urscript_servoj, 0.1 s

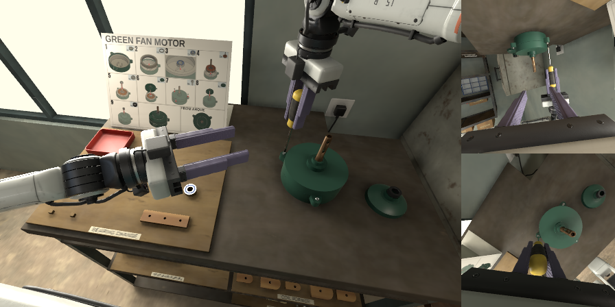R joints 107 0 -121 47 -56 81 96, 594 -50 181, 1 0 -100, -84 -54 -1, 29. L joints 26 68 -53 130 -157 -2 -145, 437 70 224, 54 -84 -6, 84 54 0, 60. Torso joints 367. Base. Head 12 49. Camera 147 16 533, 64 14 -75, 21 -98 0
servoj([1.8719, 0.0035, -2.1075, 0.8128, -0.9837, 1.4132, 1.6818]) # right
rq_move(197) # right
servoj([0.4520, 1.1931, -0.9261, 2.2722, -2.7336, -0.0398, -2.5225]) # left
rq_move(136) # left
set_torso([0.367])
set_base([0.000, 0.000, 0.0000])
set_head([0.2103, 0.8512])

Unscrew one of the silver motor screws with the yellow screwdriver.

servoj([1.8800, -0.0187, -2.1497, 0.7846, -0.9349, 1.4166, 2.1558]) # right
rq_move(255) # right
set_base([0.000, 0.000, -0.0001])
